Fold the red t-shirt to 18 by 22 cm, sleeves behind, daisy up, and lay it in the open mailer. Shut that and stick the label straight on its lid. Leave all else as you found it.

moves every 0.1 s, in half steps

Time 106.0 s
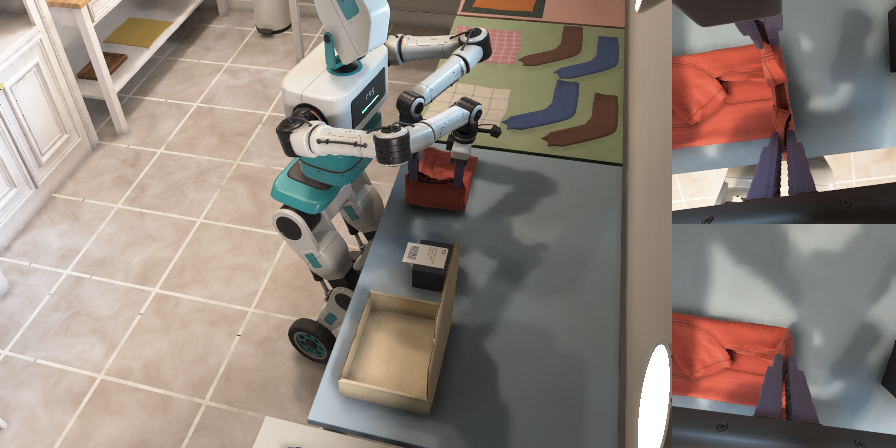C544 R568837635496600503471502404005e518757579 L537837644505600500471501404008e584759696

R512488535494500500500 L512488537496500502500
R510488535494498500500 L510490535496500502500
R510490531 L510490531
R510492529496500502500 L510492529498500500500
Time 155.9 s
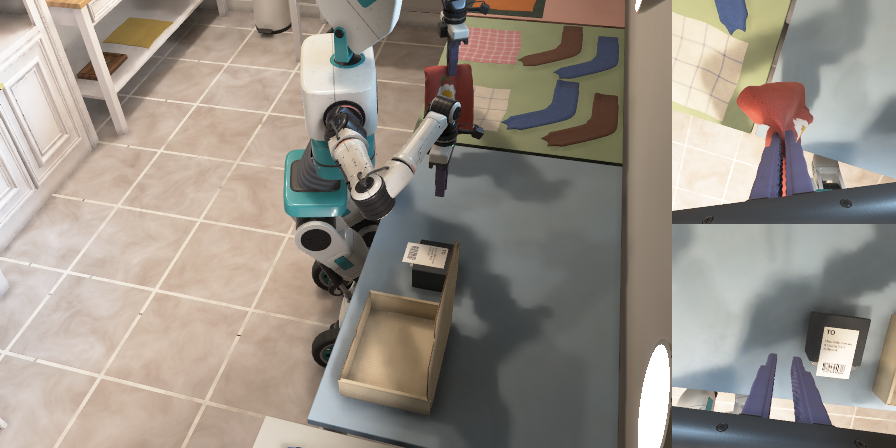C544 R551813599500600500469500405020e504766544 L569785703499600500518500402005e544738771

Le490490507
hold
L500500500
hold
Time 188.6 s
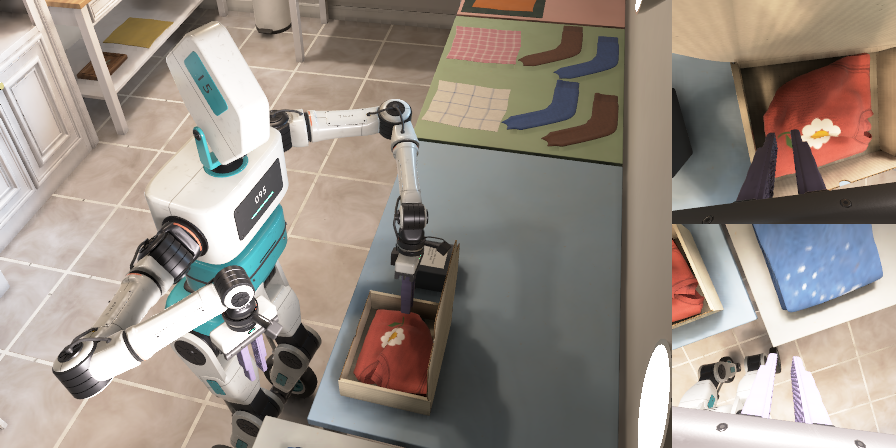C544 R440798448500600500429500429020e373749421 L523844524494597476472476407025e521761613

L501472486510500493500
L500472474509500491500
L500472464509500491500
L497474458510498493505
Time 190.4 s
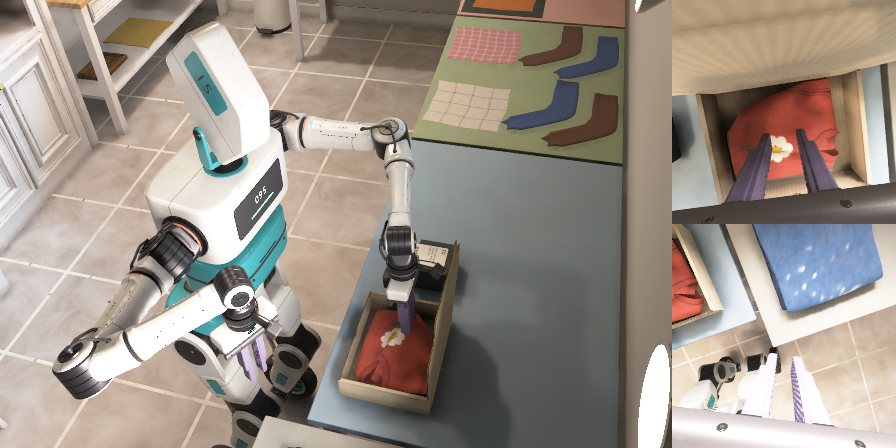C544 R440798448500600500429500429020e373749421 L522832501507599493471495405034e517752580

L498502494
L495504486502500498500
L495508482
L493510480502500498500
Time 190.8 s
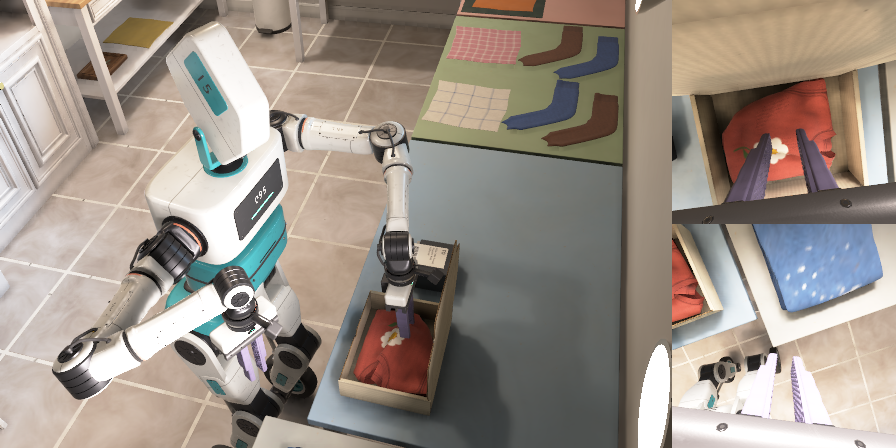C544 R440798448500600500429500429020e373749421 L521833498508599494471496404034e516753577

L493510476502500498500
L490512473504500498500
L490516471504500498500
L490518467504500498500
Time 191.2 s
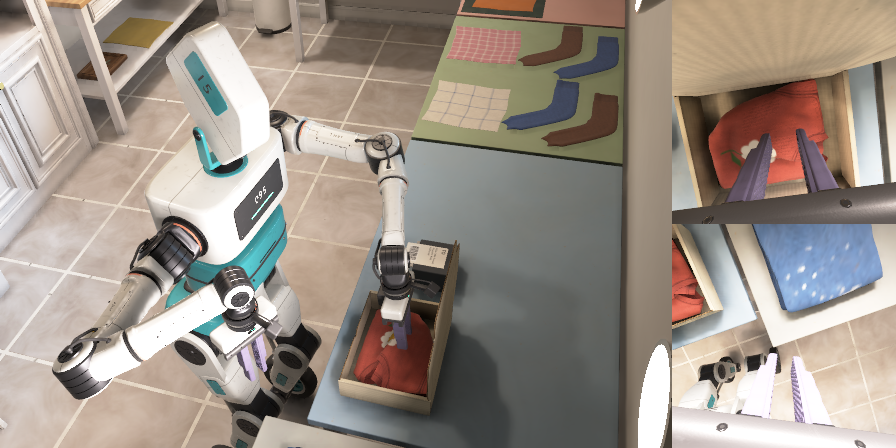C544 R440798448500600500429500429020e373749421 L519836492509600496471499404034e513755569

L490520467504500496500
L488524467504500496500
L490526471506498496500
L492528474506498496500
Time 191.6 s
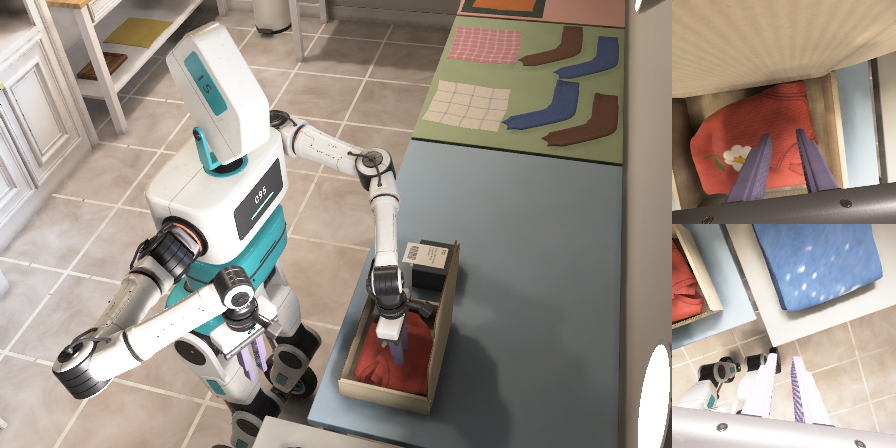C544 R440798448500600500429500429020e373749421 L517841485512599501472504404034e507758559

L495528478504500496500
L495526484504500496500
L497528490
L498526492502500498500
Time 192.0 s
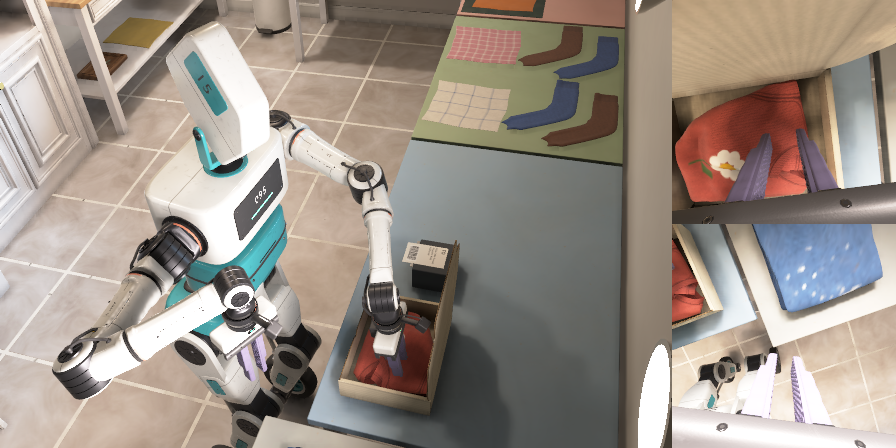C544 R440798448500600500429500429020e373749421 L516847482514599504472508404034e502763553

L500524494
L500522494
L500518496
L498516498502500500500
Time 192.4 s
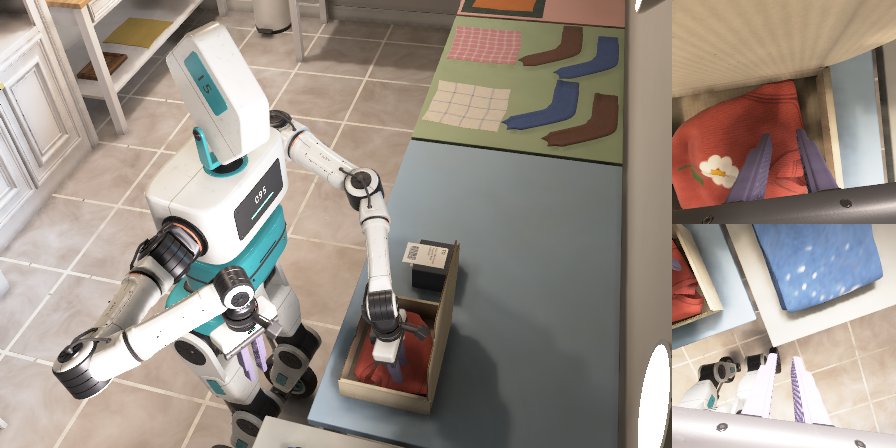C544 R440798448500600500429500429020e373749421 L516852481514599504472508404034e499766551

L500514500
L500510500
hold
L500502500
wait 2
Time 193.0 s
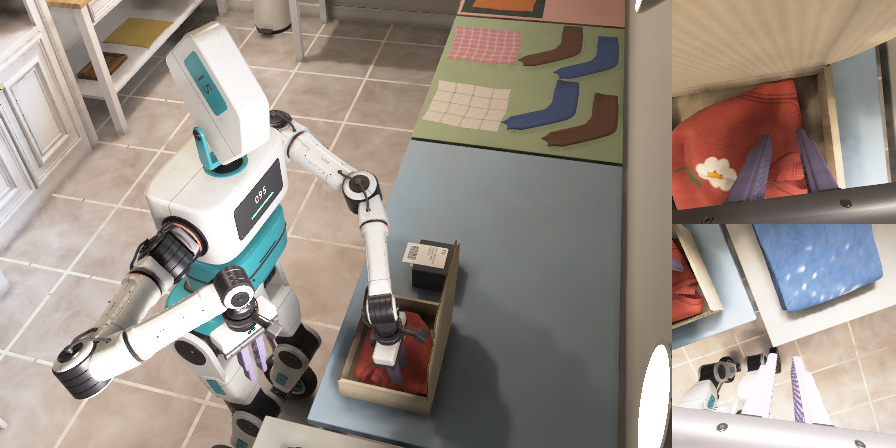C544 R440798448500600500429500429020e373749421 L516854481514599505472509404034e498767550

L500502500
L500506500
L500510500
L500512500
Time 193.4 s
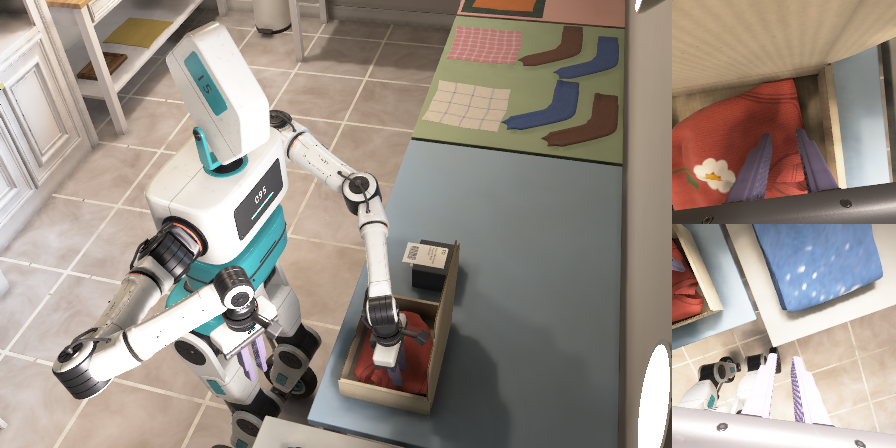C544 R440798448500600500429500429020e373749421 L516855481514599505472509404034e498768549

L500514500
L500516502
L500518502
L502520502
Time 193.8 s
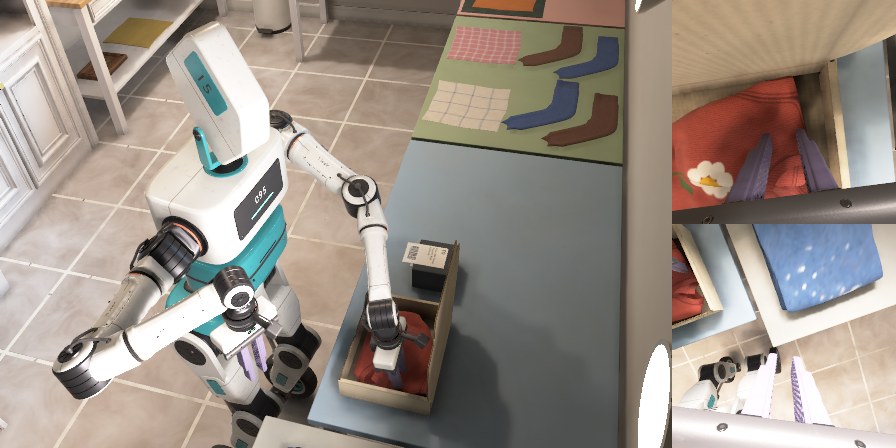C544 R440798448500600500429500429020e373749421 L516859481514599505472509404034e498770549

L500518500
L500514500500500500497
L500510500500500500508
L500508500
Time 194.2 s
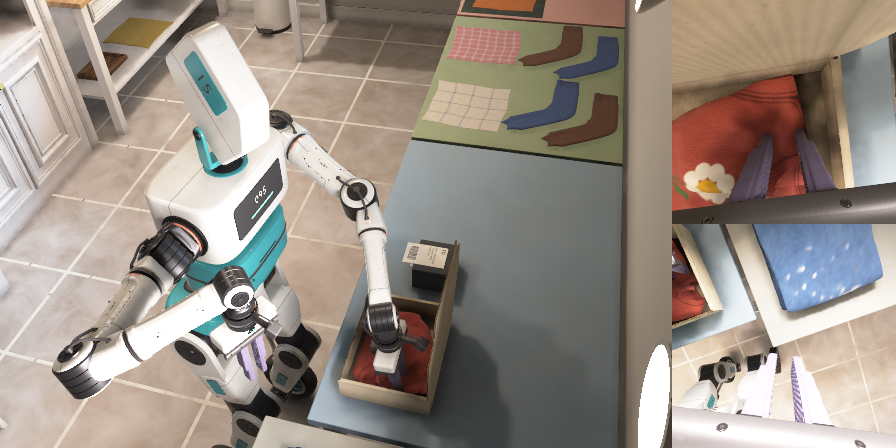C544 R440798448500600500429500429020e373749421 L516861482514599505472509404031e497772549

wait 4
L500504500
hold
hold
L500504502500500500495
hold
L502504504
